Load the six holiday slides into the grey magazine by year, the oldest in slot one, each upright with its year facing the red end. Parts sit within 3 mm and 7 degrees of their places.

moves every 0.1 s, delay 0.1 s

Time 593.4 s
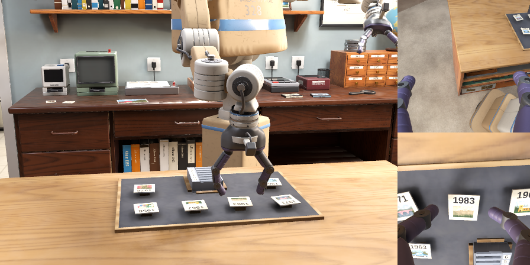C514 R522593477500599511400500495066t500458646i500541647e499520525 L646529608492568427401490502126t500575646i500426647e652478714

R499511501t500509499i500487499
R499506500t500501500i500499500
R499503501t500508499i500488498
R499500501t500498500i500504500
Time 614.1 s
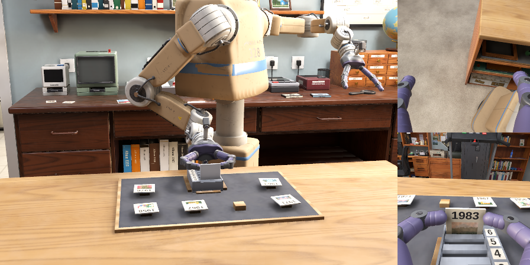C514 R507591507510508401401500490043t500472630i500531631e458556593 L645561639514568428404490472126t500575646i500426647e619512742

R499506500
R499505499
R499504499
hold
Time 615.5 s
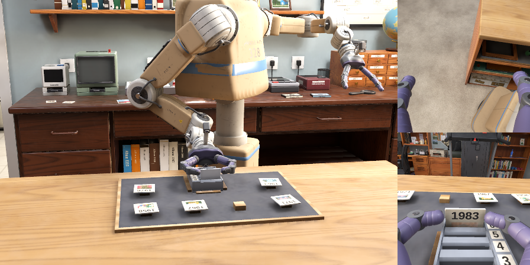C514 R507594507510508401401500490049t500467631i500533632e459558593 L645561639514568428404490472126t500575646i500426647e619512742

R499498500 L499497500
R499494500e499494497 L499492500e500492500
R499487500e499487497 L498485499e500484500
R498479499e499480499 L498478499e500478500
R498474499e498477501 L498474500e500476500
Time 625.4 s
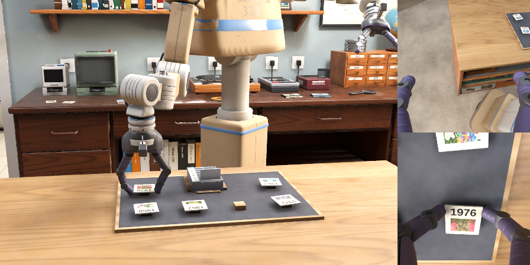C514 R467600497499600507400500492046t500468646i500531646e481543557 L645529609492568427400490501126t500575646i500426647e650478716

R500497500499501500500
R503486496494502502500
R508475490488504505500
R517473484479505509500
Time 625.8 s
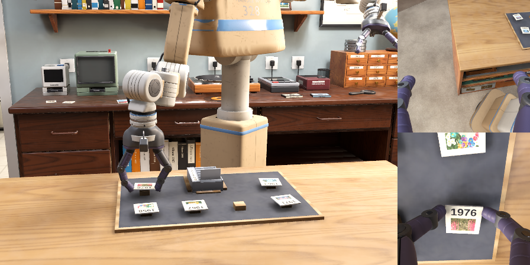C514 R468596495497600502400497494046t500469646i500531646e481544559 L645529609492568427400490501126t500575646i500426647e650478716

R525474481471505511500
R530475484466502509500
R532475490463499507500
R533475500463496503500
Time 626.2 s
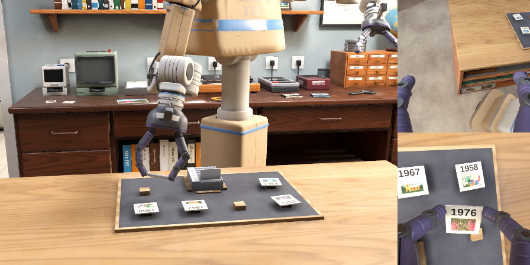C514 R478585487482591462402482503046t500469646i500531646e476546570 L645529609492568427401490502126t500575646i500426647e650478716

R533475510464492500500
R528477518468491497500
R525480523471491495500
R522483527473490493500
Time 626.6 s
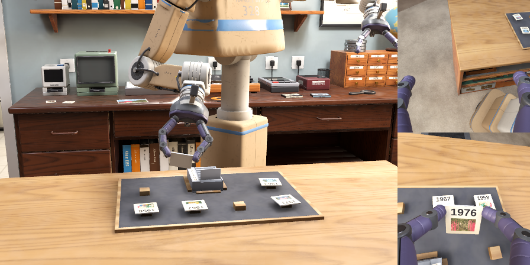C514 R491575490488562422401484502046t500469646i500531646e462543584 L645529609492568427400490502126t500575646i500426647e650478716

R520488529475490492500
R517495532477491492500
R515503533479492492500
R514515532480493493500
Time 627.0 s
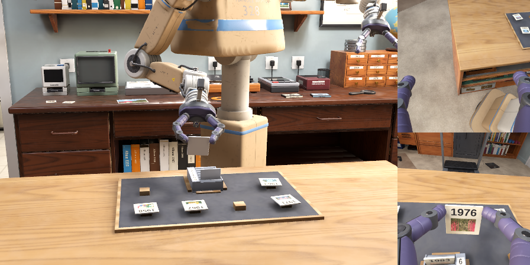C514 R500570502504532405400494494046t500469646i500531646e457537602 L645529610492568427401490501126t500575646i500426647e650478716

R512526530482494494500
R509534521488495496500
R504535512493497499500
R501523505497499500500
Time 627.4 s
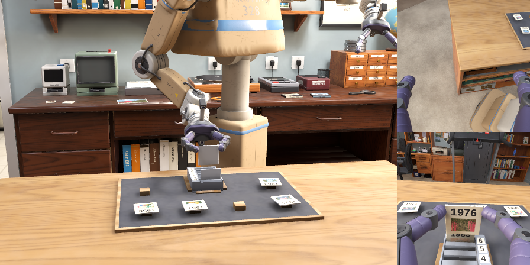C514 R505581513513511401401499486046t500469646i500531646e462538608 L645529610492568427401490501126t500575646i500426647e650478715

hold
hold
R498499499500500500500
hold
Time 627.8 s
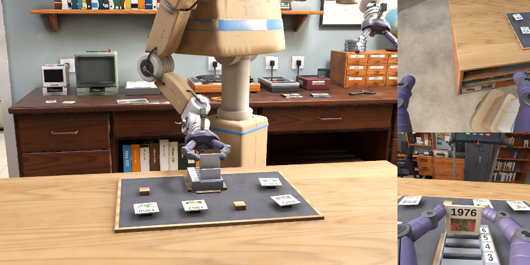C514 R506585514514509401401499486046t500469646i500531646e466540608 L645529610492568427401490501126t500575646i500426647e650478716

hold
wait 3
R498499499
hold
hold
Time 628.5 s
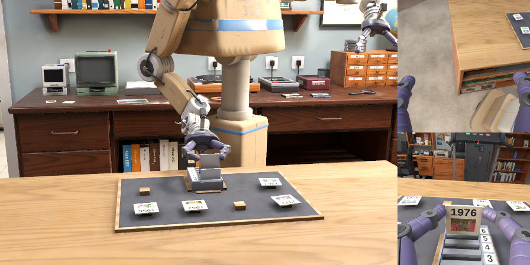C514 R505585513514509401401499486046t500469646i500531646e466540608 L645529610492568427401490501126t500575646i500426647e650478716

hold
R499501500
R499503500
R499505500500501499500
R499505500
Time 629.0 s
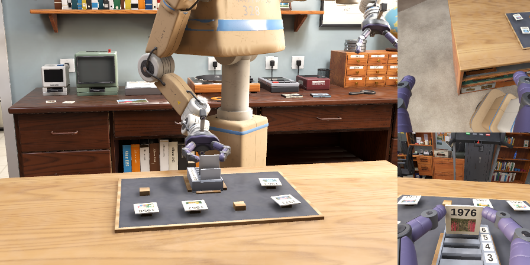C514 R506586513514509401401499486046t500469646i500531646e466540608 L645529610492568427401490501126t500575646i500426647e650478716

R499505500
R499505500
R499505500
R499505501
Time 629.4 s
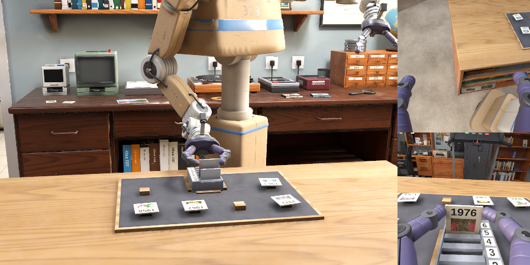C514 R506589513513508401401499487046t500469646i500531646e469541607 L645529610492568427401490501126t500575646i500426647e650478716

R499505501
R499505500
R498506499
R498506499
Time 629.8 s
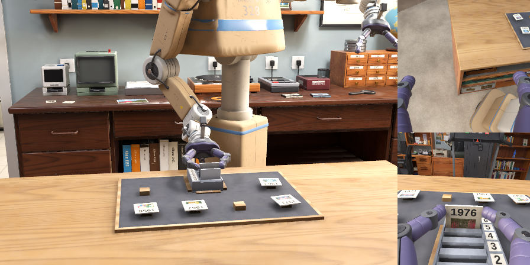C514 R506591513513509401401500487046t500469646i500531646e470542607 L645529610492568427401490501126t500575646i500426647e650478716

R499505500
R499504500
hold
hold
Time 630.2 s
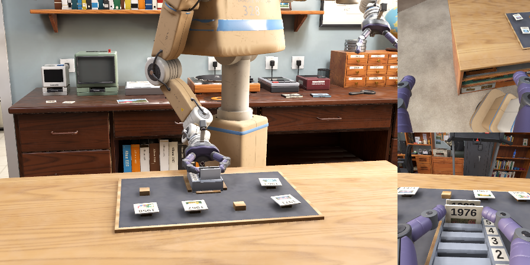C514 R505594513513508401401500487046t500469646i500531646e472543606 L645529610492568427401490501126t500575646i500426647e650478716

hold
Rt500502499i500496499
Rt500499500i500499500
Rt500498500i500502500
Rt500496500i500504500
Rt500497500
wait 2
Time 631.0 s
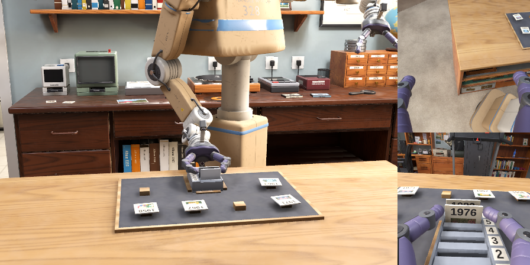C514 R505594513513509401401499487053t500465646i500534646e472543606 L645529610492568427401490501126t500575646i500426647e650478716

hold
R500489499t500494500i500506500
R502471496501500500500e479492501
R507462488504500500500
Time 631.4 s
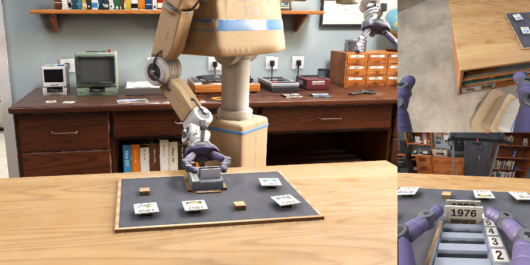C514 R506592513513509401401499487056t500463646i500536646e471542606 L645529610492568427401490501126t500575646i500426647e650478716

R514467478508500501500
R524480467512500502500
R532494459517500502500
R537507458521500503500
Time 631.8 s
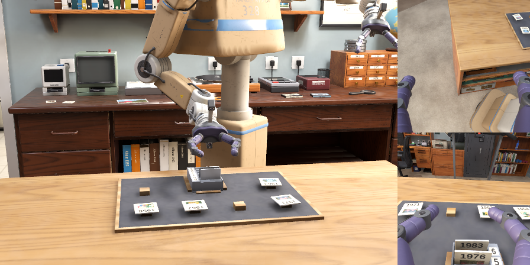C514 R512580504512520403401499487065t500459646i500541646e465541602 L645529610492568427400490501126t500575646i500426647e650478716

R539514461524499504500
R538516465526499504500e539512453
R536515470529499505500e542507449
R534512475532498505500
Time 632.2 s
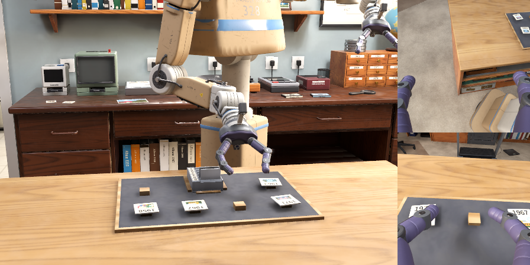C514 R528586487511550414401499487066t500459646i500541646e479548585 L645529610492568427401490501126t500575646i500426647e650478716

R532509479534497506500
R529505484535497507500
R524501490536496507500
R519497496537495506500
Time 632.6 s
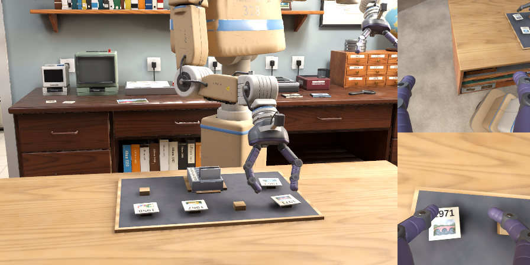C514 R542592478507584446402497482066t500459646i500541646e499546563 L645529609492568427400490501126t500575646i500426647e650478716

R513494500535495506500
R507496502529495506500
R503500503524495505500
R500502504516497503500
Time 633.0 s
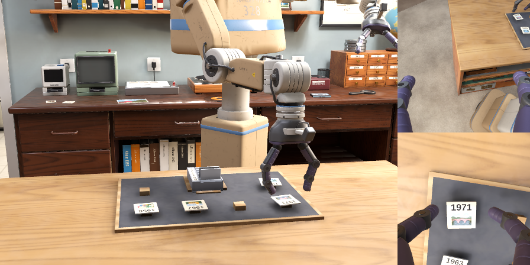C514 R548591478500600493403499474066t500459646i500541646e517531542 L645529609492568427400490501126t500575646i500426647e650478716

R499501504
R498500503501500500500
R498499502
hold
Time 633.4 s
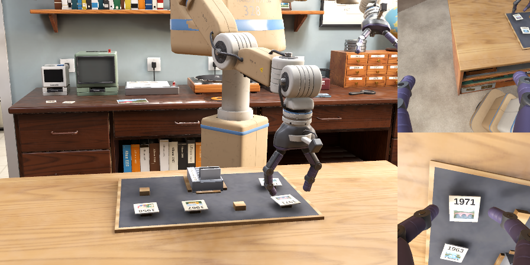C514 R549592479498600507404500471066t500459646i500541646e521523536 L645529609492568427400490501126t500575646i500426647e650478716

hold
hold
R498498502
hold
hold
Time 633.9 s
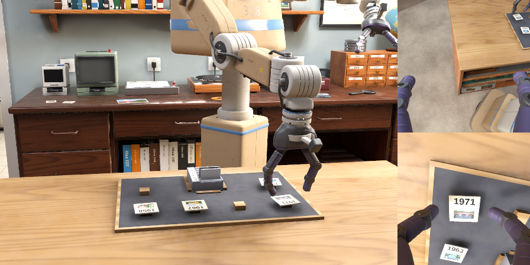C514 R549592479498600507404500471066t500459646i500541646e521523536 L645529609492568427401490501126t500575646i500426647e650478716

hold
R499505500t500501500i500499500
R499512499
R499513499t500505500i500493500
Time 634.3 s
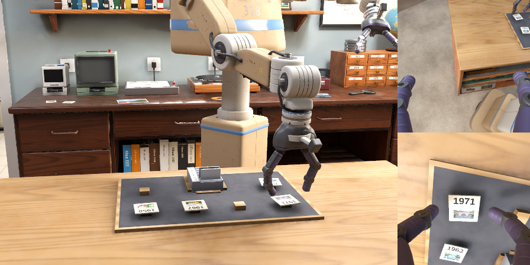C514 R549593480498600507404500471065t500459646i500541646e521523536 L645529610492568427400490501126t500575646i500426647e650478716

R499510501t500503500i500497500
R498507502t500504500i500495500
R498504502t500501500i500501500
Ri500501500
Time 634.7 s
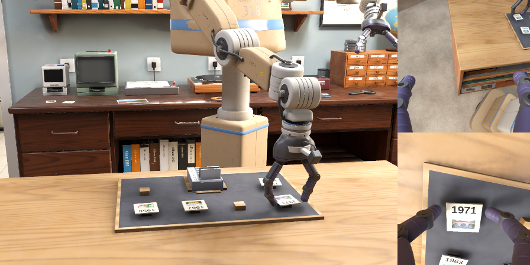C514 R549599479498600507404500471058t500462646i500537646e522520534 L645529609492568427400490501126t500575646i500426647e650478716

Ri500501500
hold
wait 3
R499497503
hold
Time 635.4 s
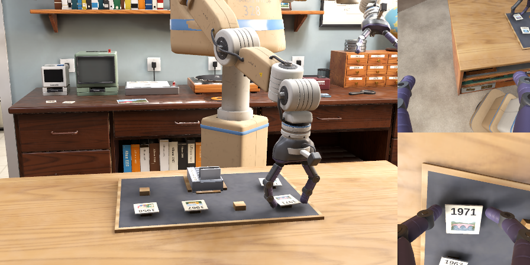C514 R549599479498600507404500471057t500463646i500537646e522520534 L645529609492568427400490501126t500575646i500426647e650478716

hold
hold
R497500501
R497501500t500505500i500495500
hold
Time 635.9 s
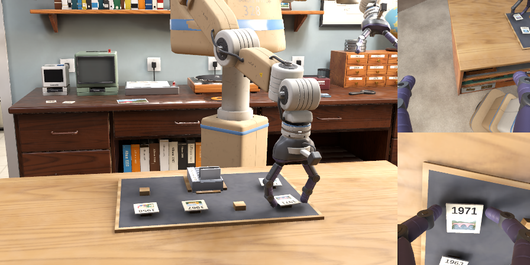C514 R549599479498600507404500471057t500463646i500537646e522520534 L645529610492568427401490501126t500575646i500426647e650478716

Rt500505500i500495500
Rt500505500i500495500
Ri500495500
Ri500495499
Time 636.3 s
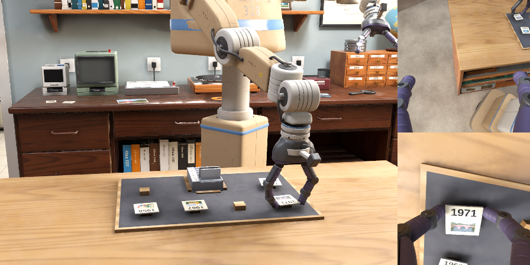C514 R548600479498600507404500471047t500469646i500532647e522519533 L645529609492568427400490501126t500575646i500426647e650478716

Rt500504499i500492498
hold
Rt500506499i500492499
hold
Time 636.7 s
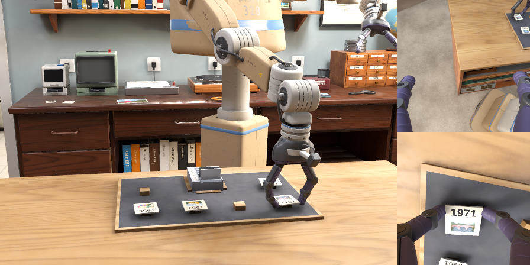C514 R548600479498600507404500471046t500468646i500531646e522519533 L645529609492568427400490501126t500575646i500426647e650478716

hold
R498490502496500499500
R497482502492501499500
R497481504487501498500
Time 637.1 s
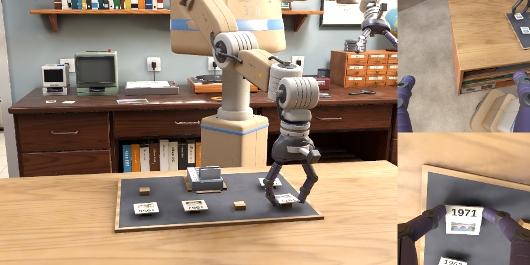C514 R548598479499600503404500472046t500469646i500532647e521522535 L645529609492568427401490502126t500575646i500426647e650478716

R496483505483501496500
R494484506477501495500
R492485508473502494500
R488485512468502492500e450531545
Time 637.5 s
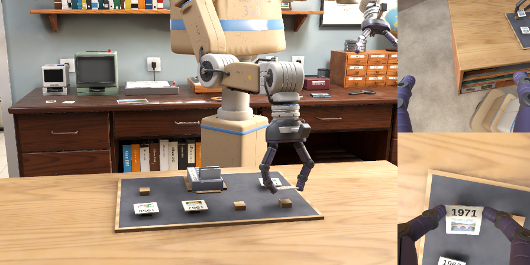C514 R547591480504597475404497474046t500469646i500532647e512537549 L645529610492568427401490502126t500575646i500426647e650478716

R484484515465502490500e441525546
R479483519465502489500
R476482522467502489500
R472482524469503490500
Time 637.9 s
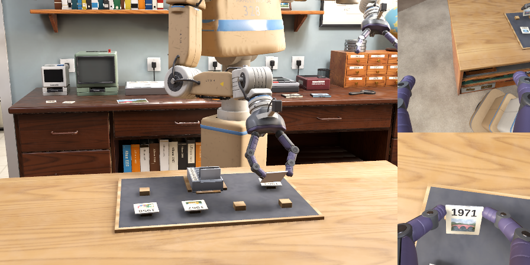C514 R540584485514573433402499478046t500469646i500532647e489547568 L645529610492568427401490502126t500575646i500426647e650478716

R468482527471504490500
R462480533473504490500
R457480538474503492500e457483544
R451484542476503494500e460478541
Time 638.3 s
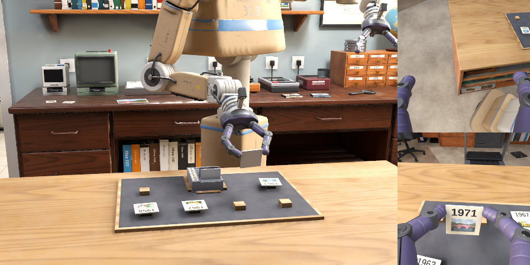C514 R527575497518540410402505482046t500469646i500532647e470546588 L645529610492568427401490502126t500575646i500426647e650478716

R450492544479503496500e469477539
R457507540482503500500e485484532
R466521532486502503500
R479532520491501504500
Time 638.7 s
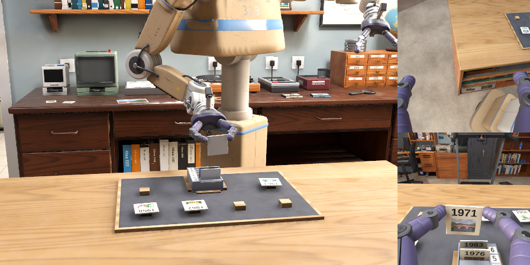C514 R509574514515513402401503485046t500469646i500532647e457537603 L645529610492568427401490501126t500575646i500426647e650478716

R489534510495501503500
R495523504
hold
hold
